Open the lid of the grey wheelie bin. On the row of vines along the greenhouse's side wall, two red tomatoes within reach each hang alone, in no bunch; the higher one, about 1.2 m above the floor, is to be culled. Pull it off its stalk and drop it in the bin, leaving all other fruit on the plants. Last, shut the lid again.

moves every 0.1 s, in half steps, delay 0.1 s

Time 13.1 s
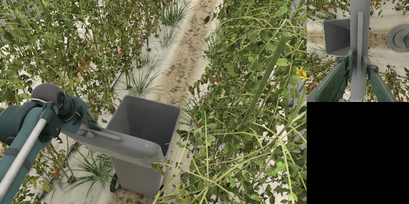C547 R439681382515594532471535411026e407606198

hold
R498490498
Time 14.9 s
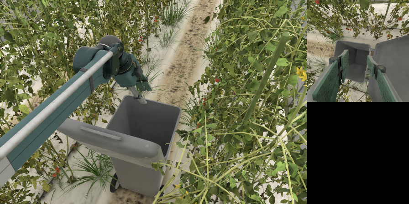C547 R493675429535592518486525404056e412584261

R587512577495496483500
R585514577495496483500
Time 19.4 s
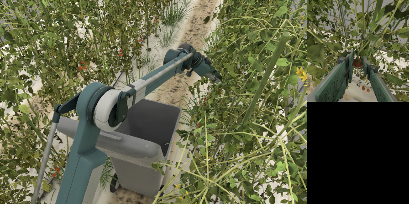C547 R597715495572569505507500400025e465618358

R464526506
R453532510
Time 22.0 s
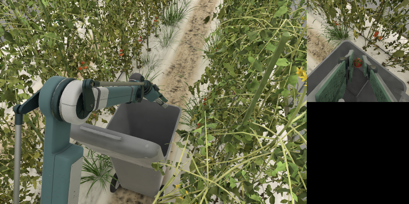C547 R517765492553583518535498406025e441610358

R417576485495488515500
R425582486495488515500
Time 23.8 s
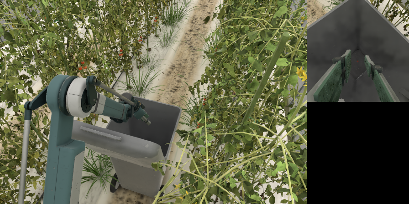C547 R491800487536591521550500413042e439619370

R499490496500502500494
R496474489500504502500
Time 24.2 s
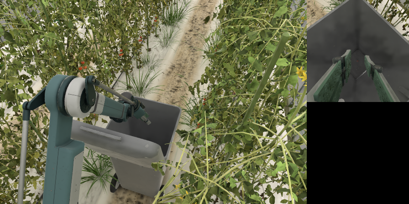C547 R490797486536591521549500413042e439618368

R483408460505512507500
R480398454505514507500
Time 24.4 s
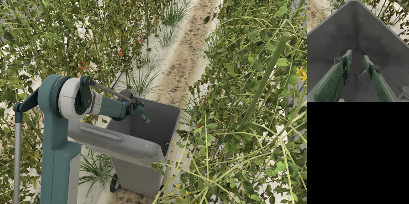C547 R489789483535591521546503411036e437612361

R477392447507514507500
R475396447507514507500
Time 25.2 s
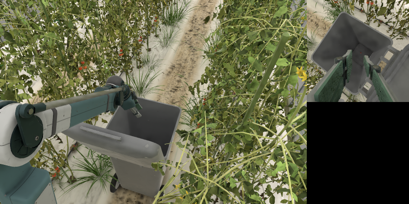C547 R477743459529593522525515404036e426589313

R465404435505514507500
R463406434507514507500
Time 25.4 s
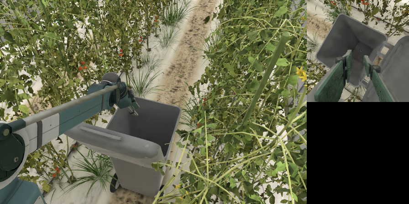C547 R474733452527594523519518404036e422586300

R462406432507514507500
R464408430507514507500
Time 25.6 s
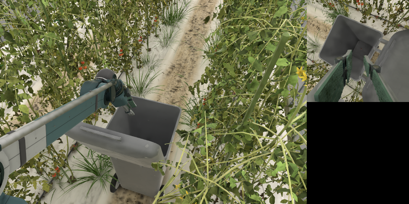C547 R470722445526594524514521403036e419584286

R462410430506514509500
R461412428504514509500
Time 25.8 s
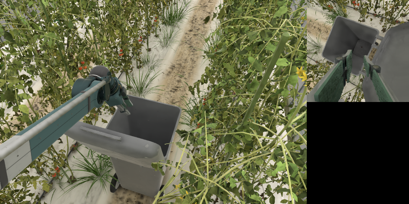C547 R466712437524594525508524403036e416584273

R461414426505514507500
R459416423505514507500
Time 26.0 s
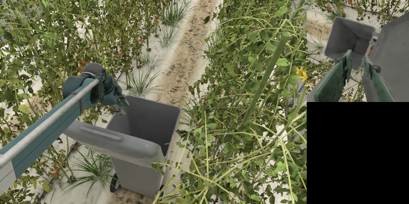C547 R461702429522594525502526403036e414585260

R458420419506514509500
R456424419506514509500
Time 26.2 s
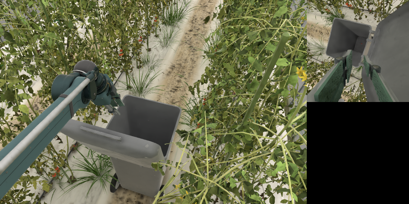C547 R457692421521594526496528404036e411587247

R455428414504514509500
R456432410504514509500
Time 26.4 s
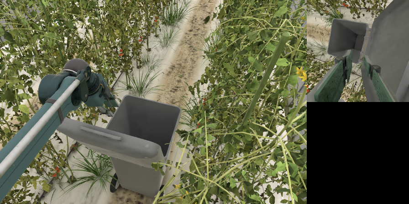C547 R452684412519594528490530405036e410590234

R455442404504514509500
R453456402504512509500
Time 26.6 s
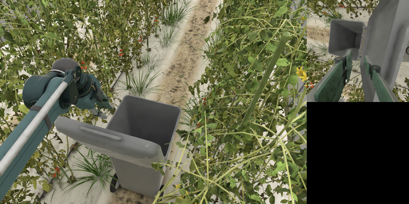C547 R447676402518594529484532407036e408594221

R458476409505512507500
R466494419503510507500
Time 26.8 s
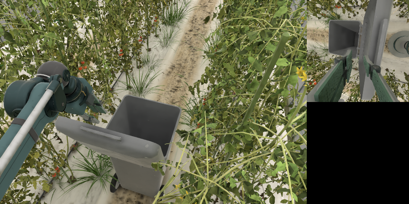C547 R442671391517594530478533408036e408600208

R478506443501506506500
R488510467499504504500
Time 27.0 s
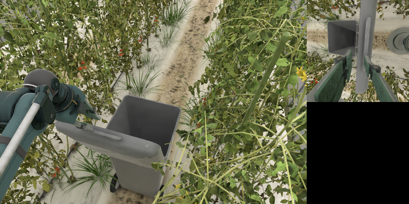C547 R438670382516594531474535410036e409606198

R494508487
hold
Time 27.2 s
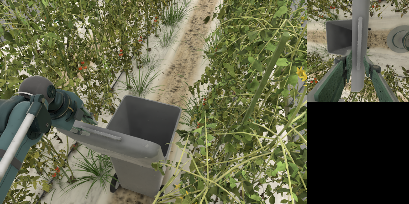C547 R437671378516593532472535411036e409609193

hold
R500500500
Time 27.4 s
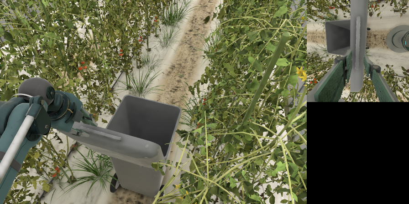C547 R437671378516594531472535411036e409609193

R500502500500500502490
R501510504
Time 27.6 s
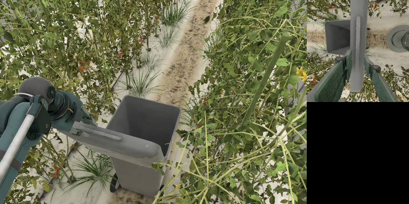C547 R437671378515594531472534410036e409609193

R504520509
R508532514
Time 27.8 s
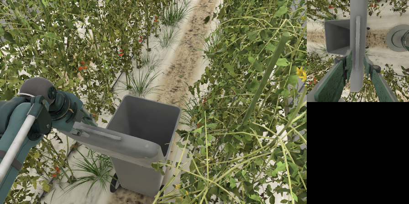C547 R437672378515594531471534410036e408609194

R508538514500502498500
R506532511
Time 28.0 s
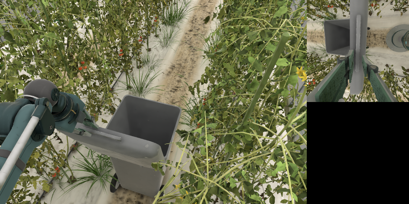C547 R437675379514594531471534410026e408608195

R504522509500500500500
R505510515498500502500
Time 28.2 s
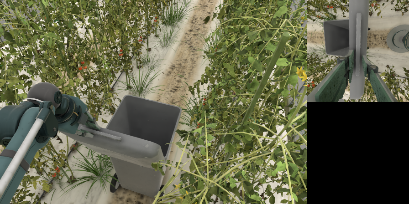C547 R438679381516594531471534411026e408607197

R509496526494500501500
R514484545487500502500
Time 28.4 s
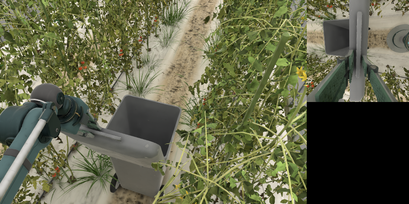C547 R439681382515594530471534410025e407606199

R519480562484502501500
R523480573482502501500
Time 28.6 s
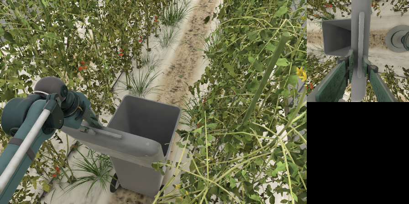C547 R440679386514595527471530409026e408601206

R525482576480502500500
R526484580482500501500
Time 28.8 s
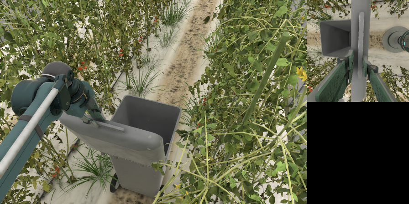C547 R442677394514597520470523407026e409595219

R527486584482500499500
R527488584484502499500
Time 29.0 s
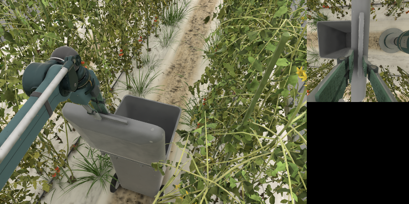C547 R445675402514598512470516406026e411590234

R528492591484500497500
R530494593487498495503
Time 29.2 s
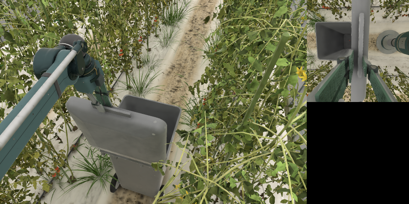C547 R448673412514599505469509405026e413586248

R530498601487498494500
R528502601487498492505
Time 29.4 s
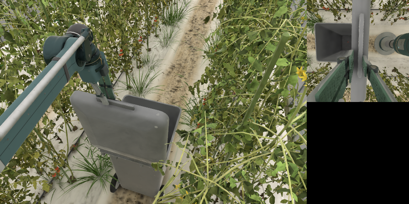C547 R451672422515599499470504405026e415584263

R527506605490496490500
R527510605488494488500
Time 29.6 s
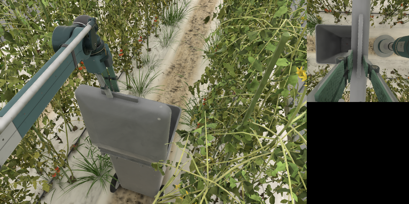C547 R454672433518598494470500404031e417584278

R529516607488492486500
R527520609488490486505
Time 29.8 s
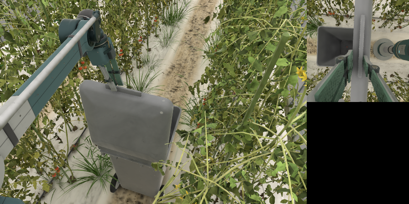C547 R457673444523597489472496404031e419585293

R525524604486488485500
R527528605487486483500
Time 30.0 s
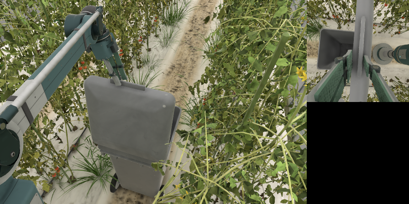C547 R461675455528595485475492404036e421587308

R528534603489482482503
R527538598489478482506
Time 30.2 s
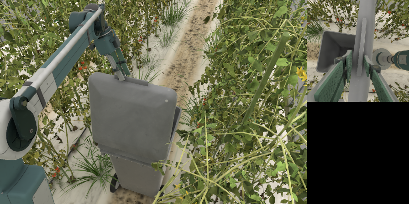C547 R464678467535592480479487403036e422591322

R527544598489476484500
R527548597491476484503
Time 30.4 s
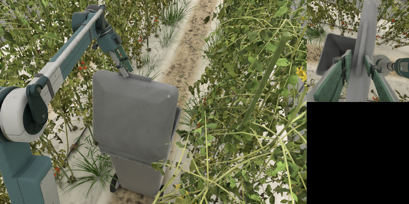C547 R466682478542588478486483403042e422596335

R526550592490474486500
R524554592490470488503
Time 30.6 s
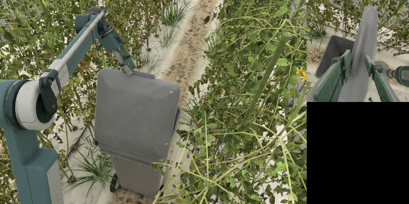C547 R470687489549584478493479403045e422601346

R526560590488468488500
R525562586488468490503
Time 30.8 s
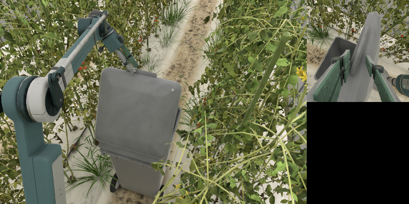C547 R473693499555581479502474403049e422607356

R526568582487468494500
R526570578489470496504
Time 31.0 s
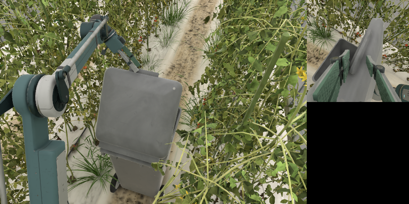C547 R475700509560578481511468406052e422613364

R527574576488470498500
R525578572488470500504
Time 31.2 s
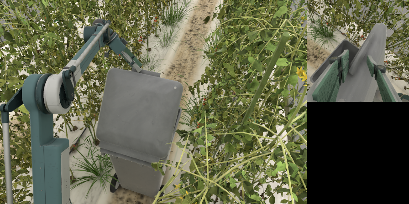C547 R478708517563576483520463409057e422619372

R524580568486472501500
R523584565485474503504
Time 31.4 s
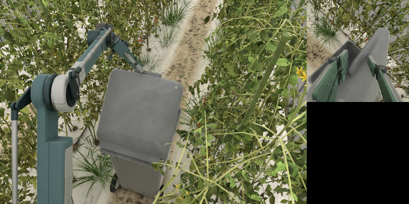C547 R481717526565575486529458414062e423626379

R523588563483476503500
R522588559483476503505
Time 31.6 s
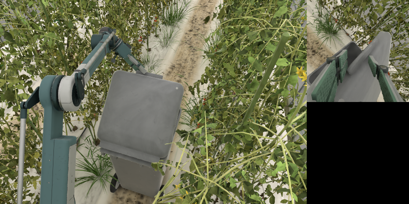C547 R483726533566574487537453420066e424633387

R520592555483478503500
R520592548483480505505
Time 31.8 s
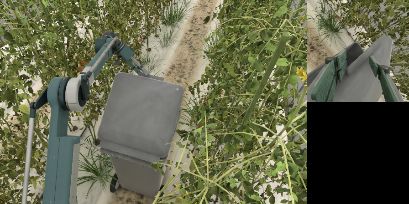C547 R486736540566574486544448427072e425642394

R520596544483480505500
R521598542483480505504
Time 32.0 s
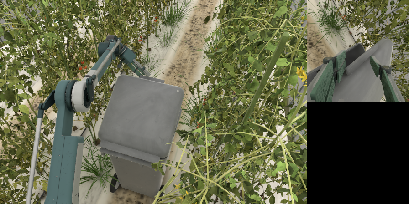C547 R488746545566574486549443434078e426652400

R520600536482480507500
R519602532482480507500
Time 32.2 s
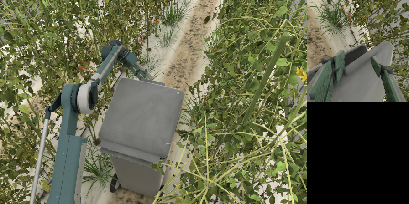C547 R490757550566574485554440442083e427662406

R520600526484482507500
R518602524484482509503
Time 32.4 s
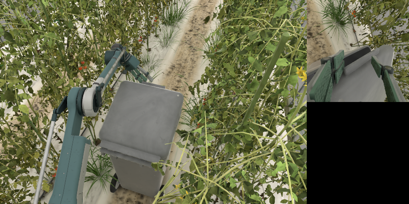C547 R491769554565574484560437450084e429672411

R517594517486484510500
R512580512489486506500
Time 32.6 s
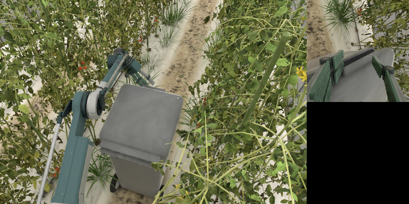C547 R493780557563576483564437457089e430682415

R511562506491488504500
R509550504493492505500
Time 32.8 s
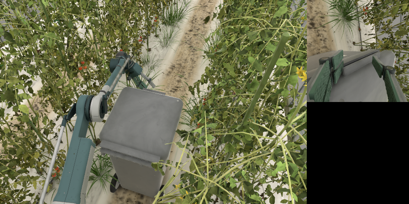C547 R494790559562576482568436463089e431690418

R508538501495494505500
R508530499495494503500
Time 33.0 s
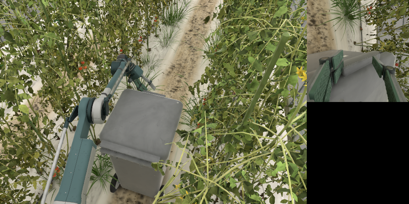C547 R494796560561577482570437467089e432696419

R508522499497494504500
R506518499498496502500
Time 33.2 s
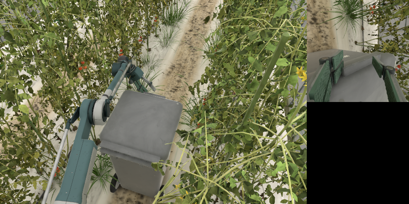C547 R494799560560578482571437469089e432699420

R506516499498496502500
R506516499496496501500
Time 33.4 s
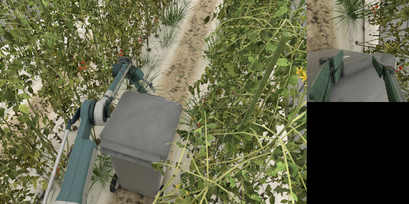C547 R495802560560578482572438471089e433700420

R509514498496496501500
R507516497498496502500
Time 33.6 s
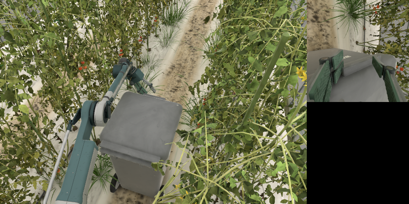C547 R495804560559578481573438472089e433702420

R507516497498498502500
R507516497498498502500
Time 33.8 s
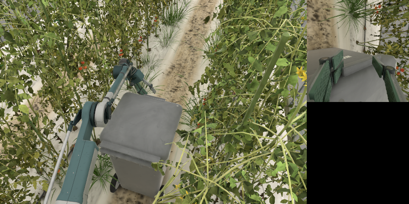C547 R495806560559579481574438474089e433704421

R506516499498496502500
R500514500498498502503
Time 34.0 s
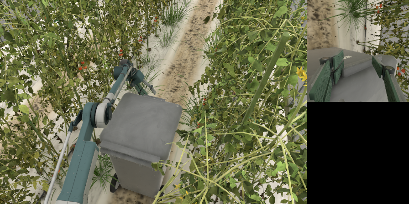C547 R496808560559579481574438475087e433705421

R498508500500500500500
R500502500
